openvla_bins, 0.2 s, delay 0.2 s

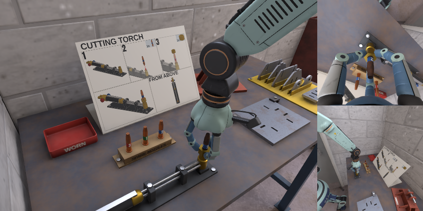R 120 111 558, -2 82 58, -78 35 -52, 22, tips 0 -19 146, 17 10 146, -17 9 146. Base. Camera 497, 2 -82 -58

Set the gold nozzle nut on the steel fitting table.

128 128 127 130 59 79 14 128 128 128 128 128 128 128 128 128 128 128 128
